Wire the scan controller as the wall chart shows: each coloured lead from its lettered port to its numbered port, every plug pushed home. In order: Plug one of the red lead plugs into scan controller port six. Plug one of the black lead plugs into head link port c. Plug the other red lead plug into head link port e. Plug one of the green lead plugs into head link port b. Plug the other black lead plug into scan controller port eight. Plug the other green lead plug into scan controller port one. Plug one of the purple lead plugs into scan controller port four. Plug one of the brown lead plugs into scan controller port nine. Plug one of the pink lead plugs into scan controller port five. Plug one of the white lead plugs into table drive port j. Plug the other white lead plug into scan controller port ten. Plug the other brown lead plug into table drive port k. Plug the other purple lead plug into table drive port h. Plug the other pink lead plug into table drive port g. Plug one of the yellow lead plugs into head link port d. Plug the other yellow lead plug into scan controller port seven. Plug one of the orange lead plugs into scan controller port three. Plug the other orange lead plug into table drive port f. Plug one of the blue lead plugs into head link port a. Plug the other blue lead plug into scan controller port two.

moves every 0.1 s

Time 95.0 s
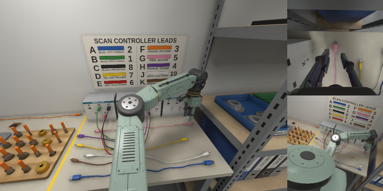C530 R569610381504600500512500401032e491564333

R499521500
R499521500
R500519500
R501514500e500503501
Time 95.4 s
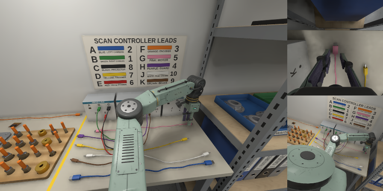C530 R569618381504600500511500401029e490569334

R501508500
hold
hold
R499500500500500500471
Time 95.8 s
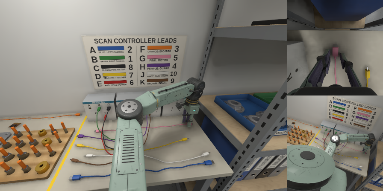C530 R569621381504600500511500401029e490569334

hold
hold
hold
hold
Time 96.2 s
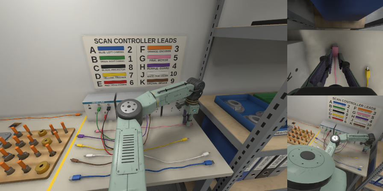C530 R569621381504600500511500401016e490569334

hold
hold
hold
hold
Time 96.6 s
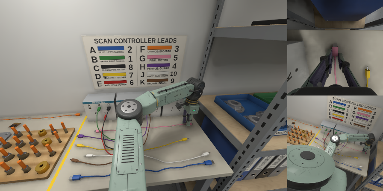C530 R569621381504600500511500401016e490569334

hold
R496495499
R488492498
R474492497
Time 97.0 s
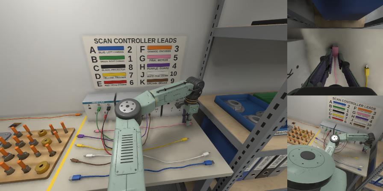C530 R567619380503600500511500401016e488568333

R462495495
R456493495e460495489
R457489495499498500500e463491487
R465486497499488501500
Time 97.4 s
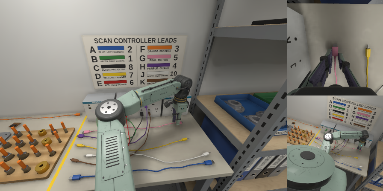C530 R549615378504600501513500401017e472566329

R475486499499477501500
R480486501500470501500
R481485501500468500500e488486491
R483484501500468500500
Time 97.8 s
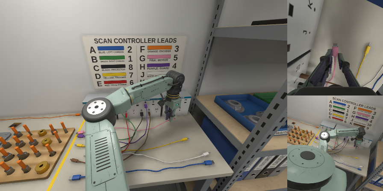C530 R541610378503600502545500411016e465562325

R483482501500467500500
R483482501500467500500
R482483501499468500500e493484491
R482483501499467501500e494482490
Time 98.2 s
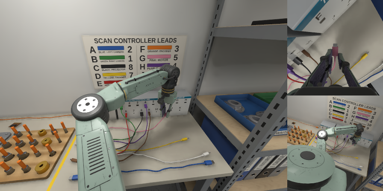C530 R532602378502600503585500447016e461556321

R483483501500467501500e494484490
R483483502500468500500e494485490
R482483502500469500500
R482485505500473500500
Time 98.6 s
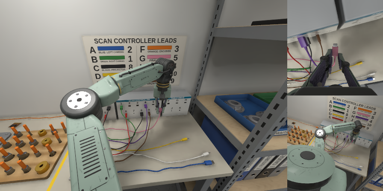C530 R525595379500600503600500492016e459549317

R483490507500479500500
R485501513500488500500
R489510517
R496511513
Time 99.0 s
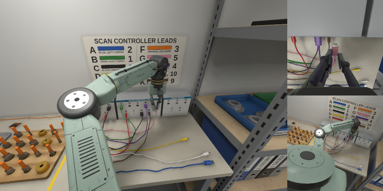C530 R519594384500600503599500512016e458549317

R499506506
hold
R500500500
hold
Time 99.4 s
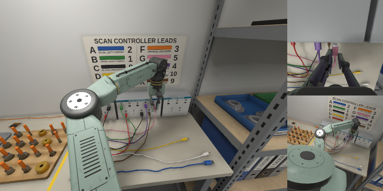C530 R518596385500600503599500512016e458550318

hold
hold
hold
R500499503499499500500
